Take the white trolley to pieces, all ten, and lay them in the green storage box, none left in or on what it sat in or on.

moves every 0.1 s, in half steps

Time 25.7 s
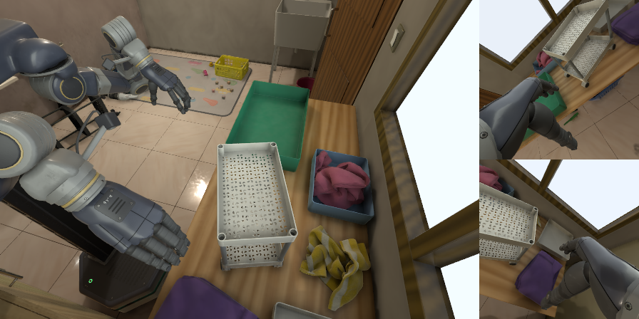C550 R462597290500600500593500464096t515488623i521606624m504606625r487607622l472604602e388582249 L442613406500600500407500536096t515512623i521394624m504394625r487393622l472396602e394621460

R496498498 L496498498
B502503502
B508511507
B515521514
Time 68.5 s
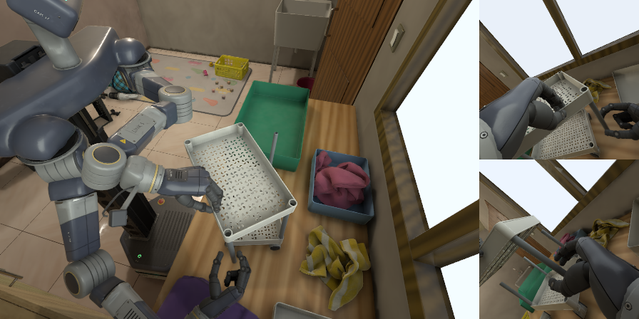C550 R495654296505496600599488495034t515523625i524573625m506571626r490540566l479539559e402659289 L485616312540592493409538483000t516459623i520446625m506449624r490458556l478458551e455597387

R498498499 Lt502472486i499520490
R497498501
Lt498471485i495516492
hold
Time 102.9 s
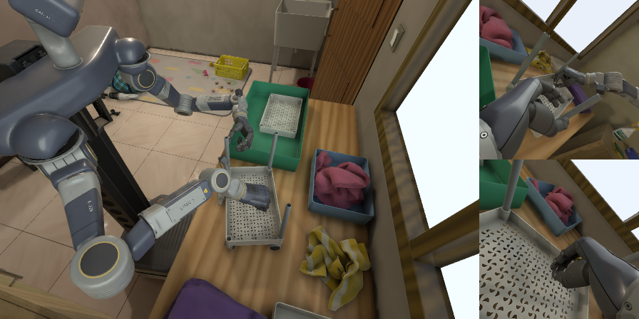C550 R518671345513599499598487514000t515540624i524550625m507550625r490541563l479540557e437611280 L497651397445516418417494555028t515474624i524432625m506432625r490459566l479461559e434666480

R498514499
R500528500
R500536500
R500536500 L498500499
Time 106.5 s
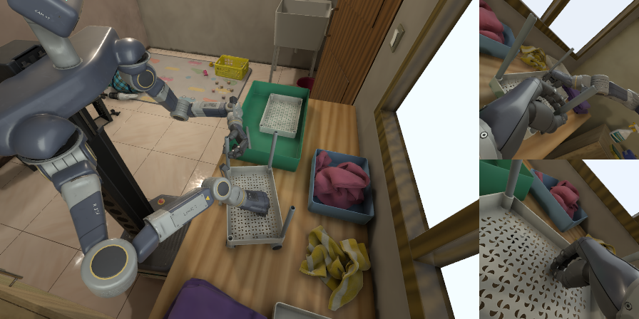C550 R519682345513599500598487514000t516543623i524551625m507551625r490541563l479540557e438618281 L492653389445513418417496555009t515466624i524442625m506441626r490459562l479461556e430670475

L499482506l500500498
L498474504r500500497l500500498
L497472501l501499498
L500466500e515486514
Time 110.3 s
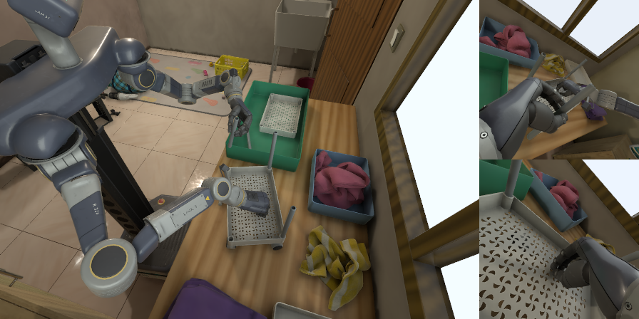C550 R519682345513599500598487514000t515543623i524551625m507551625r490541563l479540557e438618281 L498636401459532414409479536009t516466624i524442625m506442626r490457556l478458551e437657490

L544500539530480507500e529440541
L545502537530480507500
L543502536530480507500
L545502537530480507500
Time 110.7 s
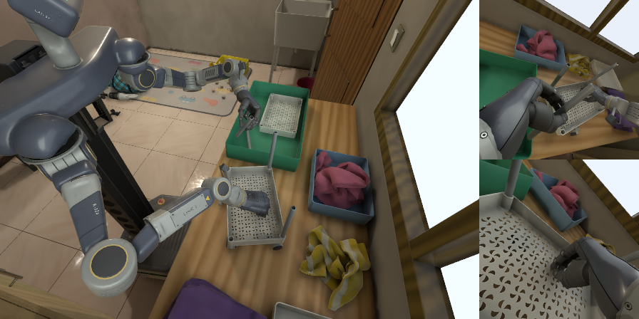C550 R519682345513599499598487514000t515543623i524551625m507551625r490541563l479540557e438618281 L509637410470549418407468515009t516466624i524442625m506442626r490457556l478458551e444645498

L545502537529480505500
L545502537529480505500
L545502537530480507500
L545502535530480507500e532434507
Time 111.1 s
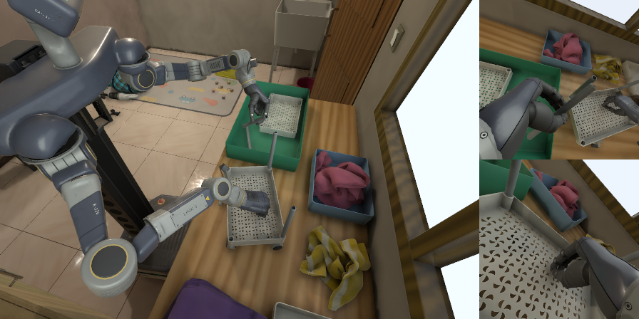C550 R519682345513599499598487514000t515543623i524551625m507551625r490541563l479540557e438618281 L519639419479565427408462493009t516466624i524442625m506442626r490457556l478458551e450632500

L544502534530480507500
L545502537531480506500
L545502535531480506500
L545502535528480507500
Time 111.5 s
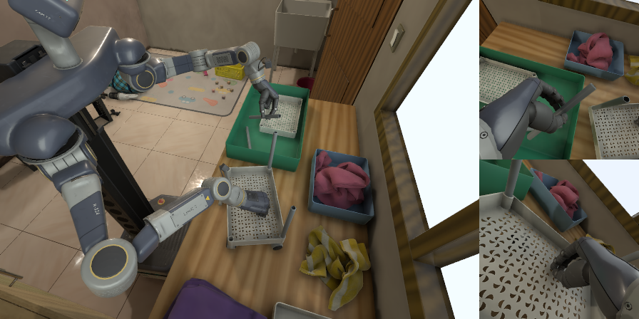C550 R519682345513599499598487514000t515543623i524551625m507551625r490541563l479540557e437618281 L530640427486579441412462470009t516466624i524442625m506442626r490457556l478458551e458619499

L545502535528480507500
L545502535531480506500
L544504532531480506500
L543506531530480507500e535454464
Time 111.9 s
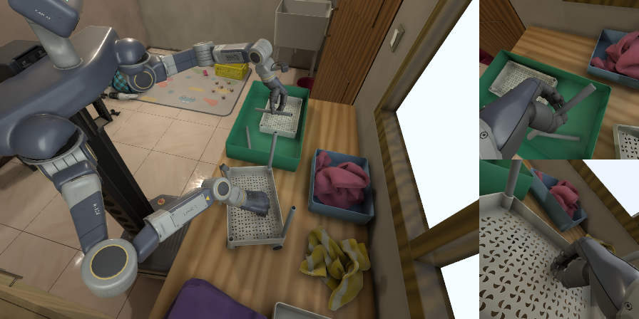C550 R519682345513599499598487514000t515543623i524551625m507551625r490541563l479540557e437618281 L541641436489590458420467449009t516466624i524442625m506442626r490457556l478458551e465609493

L541510531530480507500e533458458
L534522525531480506500
L527536517531480506500
L519550511529480505500
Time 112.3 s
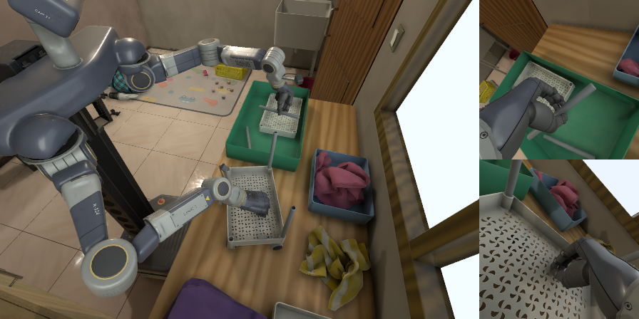C550 R519682345513599499598487514000t515543623i524551625m507551625r490541563l479540557e437618281 L548647442489597478431477431009t516466624i524442625m506442626r490457556l478458551e472603483

L509562504529480505500
L503574499530478507500
L503580495530480507500e529524434
L501584494524484505500e520530443
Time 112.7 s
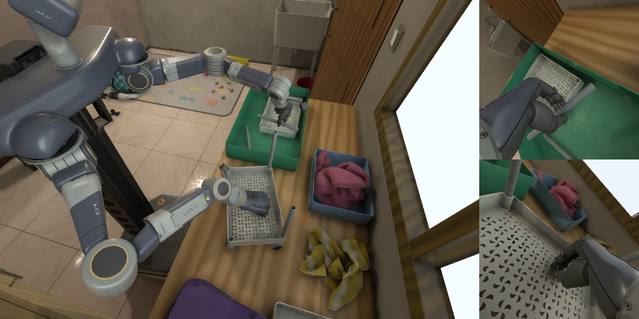C550 R519682345513599500598487514000t515543623i524551625m507551625r490541563l479540557e437618281 L549664442486599498444490418009t516466624i524442625m506442626r490457556l478458551e478607471

L499584497519488502500e513538453
L498582499510494502500e507540466
L498576499504498502500e501534479
L498566499
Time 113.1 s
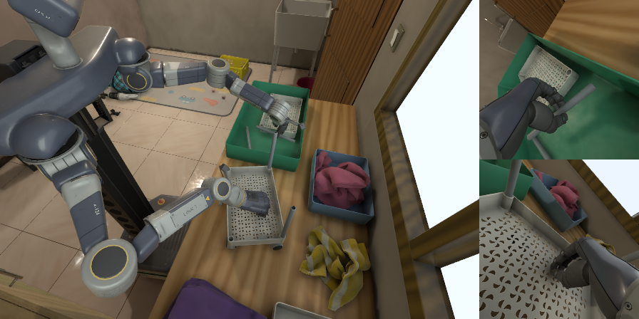C550 R519682345513599500598487514000t515543623i524551625m507551625r490541563l479540557e437618281 L549682442485599504447495415009t516466624i524442625m506443626r490457556l478458551e480615464

L498556499
L500546500
L500534500t501484495i498509497m500508497
L498518499t500494498i499503499m500503499
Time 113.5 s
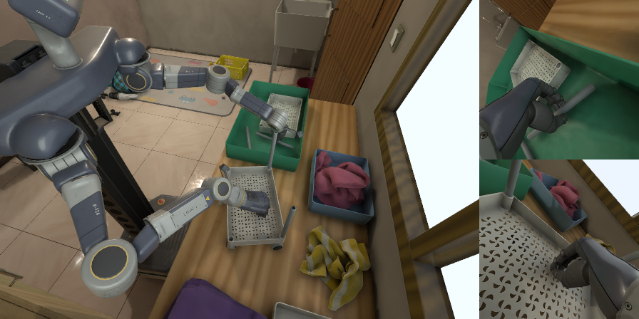C550 R519682345513599500598487514000t515543623i524551625m507551625r490541563l479540557e437618281 L549691442485599504447495415009t515466624i523442625m507442626r490457556l478458551e479621461

L498506499t500501500i500499500m500499500
Lt500502500i500498500m499498500
Lt501503500i500496500m500497500
Lt501503500i500495500m500496500
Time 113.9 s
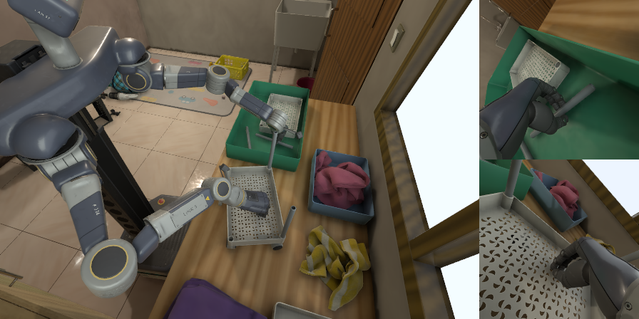C550 R519682345514599500598487514000t515543623i524551625m507551625r490541563l479540557e437618281 L549691442485599504447495415015t515470624i523440625m506440626r490457556l478458551e479621461

Lt500504500i500493500m500494499r500500503l500501502
Lt500502500i501493500r500501503l501502506
Li501493500r500502507l500501504
Lt500499500i501495501m500499500r500501504
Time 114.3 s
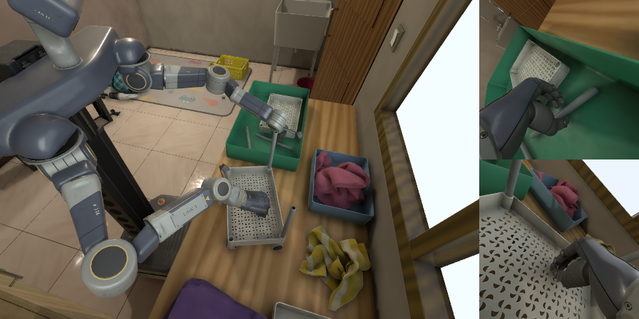C550 R519682345513599500598487514000t515543623i524551625m507551625r490541563l479540557e437618281 L549691442485599504447495415023t516472624i524434625m506434625r490459561l478460556e479621461

Lr500499504l500500502
Lr500500502
L499496502t499503500i500495501m500497500r500500502
L499480502i500495500l501500502
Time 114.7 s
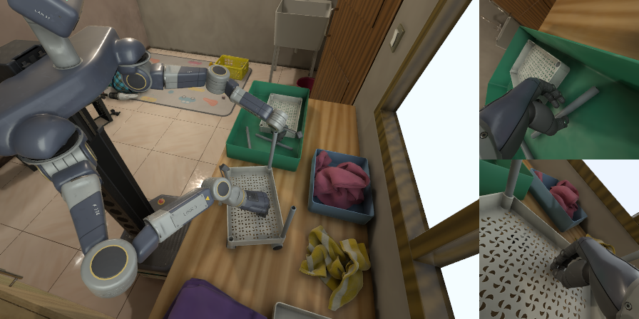C550 R519682345513599500598487514000t515543623i524551625m507551625r490541563l479540557e437618281 L549691442485599504447495415026t515473624i524430626m506433625r490459564l478460558e479621462

L500454500i500498500m500498500r500500502
L500422500t500501500i500502500
L496402498498500499500i500503500r500501501l500501501e503446517
L493398492492502494500
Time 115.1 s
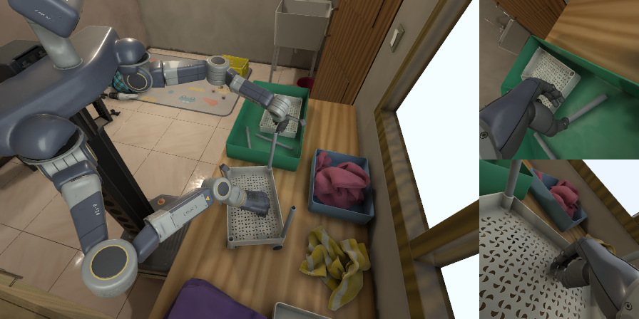C550 R519682345513599500598487514000t515543623i524551625m507551625r490541563l479540557e437618281 L549673442486599502447495415028t515475624i524431626m506432625r490459566l478461559e479613465

L490414489484506488500
L485448484475508484500
L482476482472510480500
L480488482470510479500
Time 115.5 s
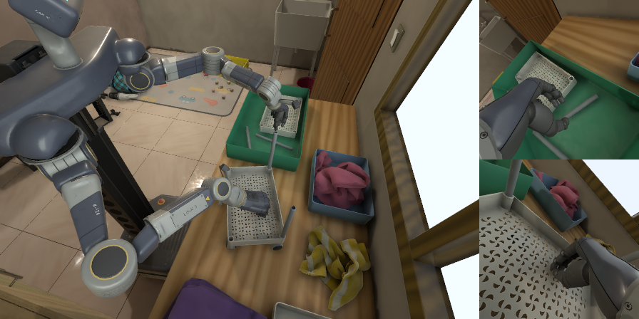C550 R519682345513599500598487514000t515543623i524551625m507551625r490541563l479540557e437618281 L546663437499599484440487421028t515475624i524432626m506432625r490460566l478461560e475609478

L481490480470510479500
L482492478470510479500e464520552
L482492478470512479500
L481492480470512479500
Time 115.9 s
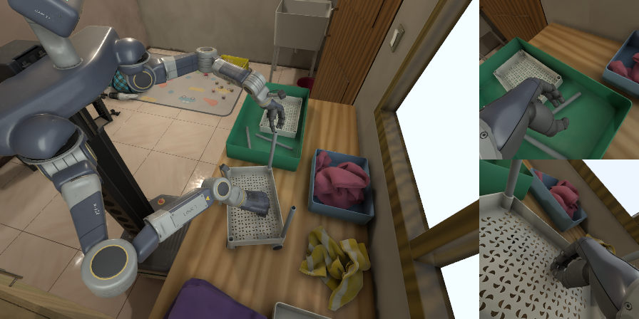C550 R519682345513599500598487514000t515543623i524551625m507551625r490541563l479540557e437618281 L542660432512591461431480430028t515475624i524432626m506432625r490460566l478461560e466614490

L483492481470510479500
L483492479470510479500
L483494479470510479500
L482494478470510479500
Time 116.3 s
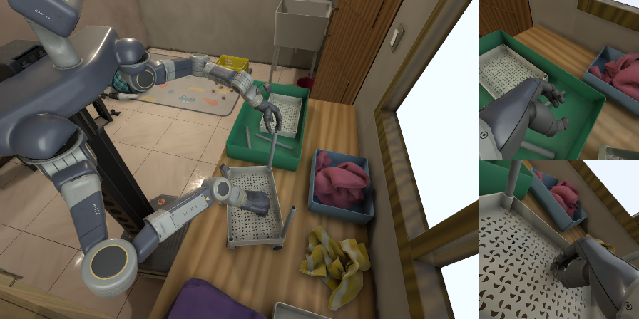C550 R519682345513599500598487514000t515543623i524551625m507551625r490541563l479540557e437618281 L539658427522577440423477441028t515475624i524432626m506432625r490460566l478461560e456624499

L482492478470510479500e450550521
L483494479470512479500e448552515
L483494479470512479500e449554509
L483494476470510479500e450556503
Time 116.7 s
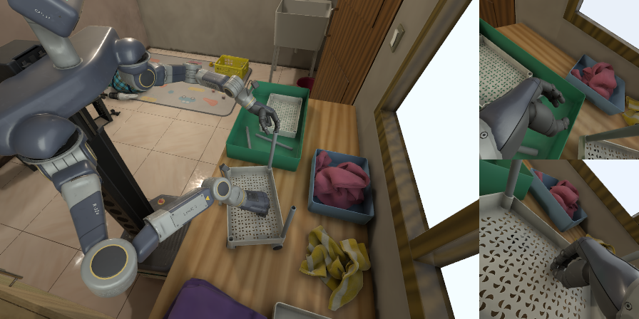C550 R519682345513599500598487514000t515543623i524551625m507551625r490541563l479540557e437618281 L535656421527557423414477453028t515475624i524432626m506432625r490460566l478461560e445636502

L483496476470510479500e451554496
L484494477470510479500
L484494477470510479500
L484496477471510477500
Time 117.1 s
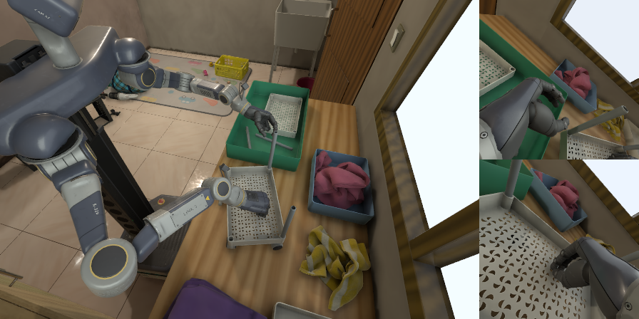C550 R519682345513599500598487514000t515543623i524551625m507551625r490541563l479540557e437618281 L532653416528533410408482465028t515475624i524432626m506432625r490460566l478461560e434647501

L487496472471510477500
L491496463472510480500
L496498458475510484500
L503502457482506487500
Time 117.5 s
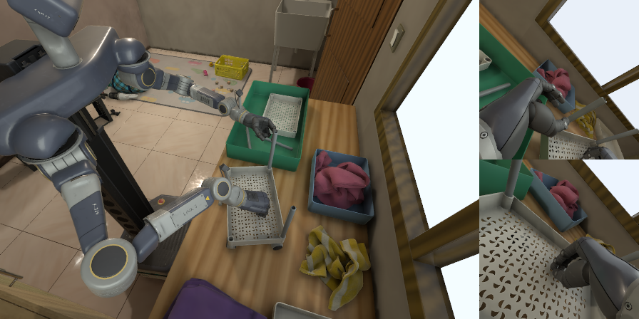C550 R519682345513599500598487514000t515543623i524551625m507551625r490541563l479540557e438618281 L530652407524511404404490475028t515475624i524432626m506432625r490460566l478461560e432651499

L506502465490502493500
hold
L500500496
hold
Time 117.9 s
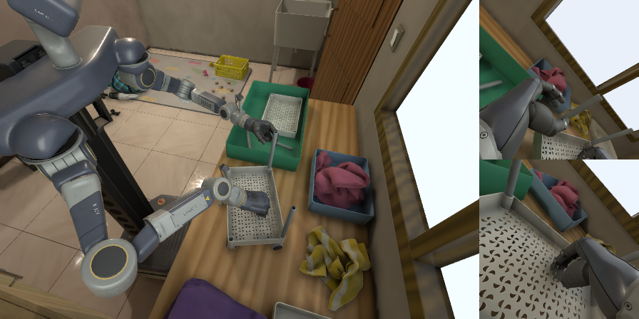C550 R519682345513599500598487514000t515543623i524551625m507551625r490541563l479540557e438618281 L531652404524507403404491475028t515475624i524432626m506432625r490460566l478461560e433654496

hold
hold
L503500488
L507504477
L507506468
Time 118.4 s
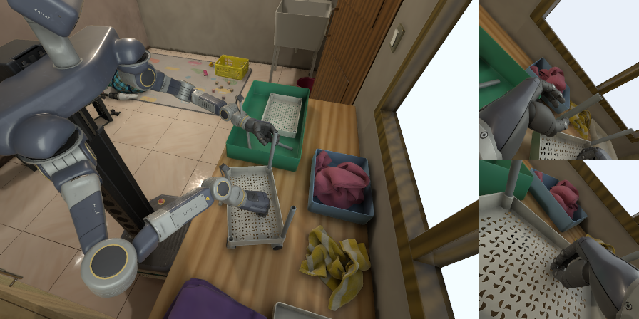C550 R519682345513599499598487514000t515543623i524551625m507551625r490541563l479540557e438618281 L532653402524508403404491475028t515475624i524432626m506432625r490460566l478461560e434656493

L508504464t500496500i500505500m500504500
L509502467t500495500i500506500m500505500
L508502475i500506500m500505500
L502500487t500496500i500506500m500505500
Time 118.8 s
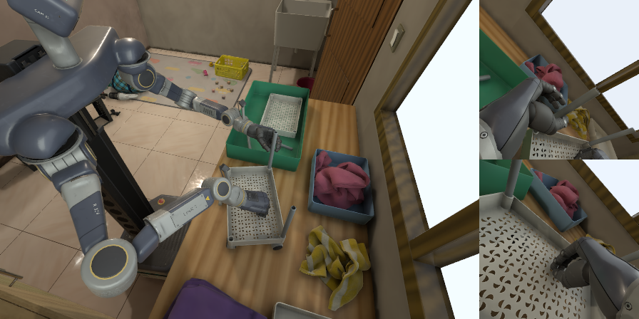C550 R519682345513599500598487514000t515543623i524551625m507551625r490541563l479540557e438618281 L534654395524508403404491475019t515471624i524437626m506436625r490460566l478461560e436662485

Lt500496500i500506500m500505500
L498498499t500496500i500506500m500505500
L500496500t500501500i500506500m500505500
Lt500499499i500502499m500501499
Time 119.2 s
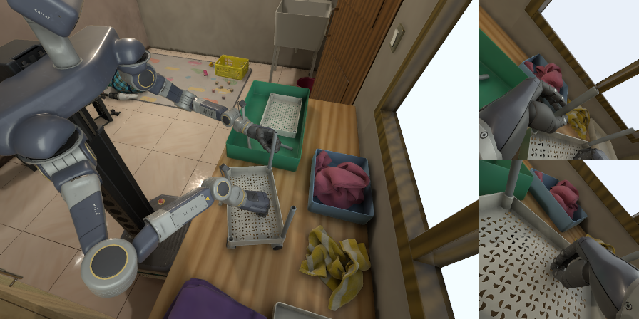C550 R519682345513599500598487514000t515543623i524551625m507551625r490541563l479540557e438618281 L534653394524508403404491475013t515469625i524443626m506441626r490460566l478461560e436663484

Lt501489497i499505498m500503498r500500499l501500499
Lt503479493i498507496m500506496r500500497l501500497
Lt503475491i497511495m499510495
Lt503477492r500500497
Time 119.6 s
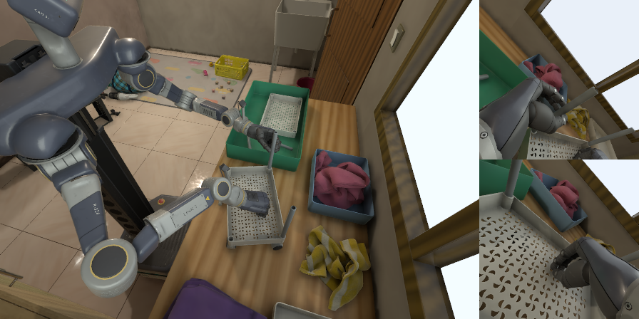C550 R519682345513599500598487514000t515544623i524551625m507551625r490541563l479540557e438618281 L533653394524508403404491475010t515467624i524443625m506442625r490460564l479461557e436663484

L498498499501500498500r500500497l501499497
L495498496504500495500i498511496
L494494493509500495500r500500497
L494488493506500496500m500510496r500499497l500500498
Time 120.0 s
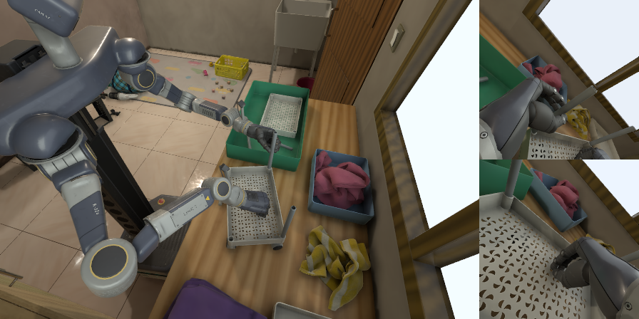C550 R519682345513599500598487514000t515543623i524551625m507551625r490541563l479540557e437618281 L533652393524510404403494475009t514466624i524443625m505442625r490460561l479460555e435664483

L497484496
L498478499r500499497l500500498
L500476500
L499468502
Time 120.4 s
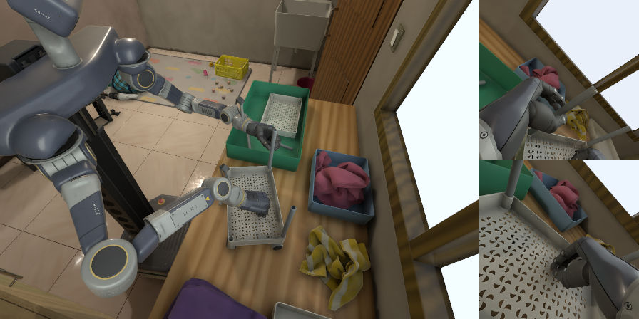C550 R519682345513599500598487514000t515544623i524551625m507551625r490541563l479540557e438618281 L533648393525511404403495475009t514466624i524443625m506441625r490459557l479460552e436664482

L499460502r500499499l500499499
L498464499e514492502
L498476499e512492503
L500486500r499499499l500499499
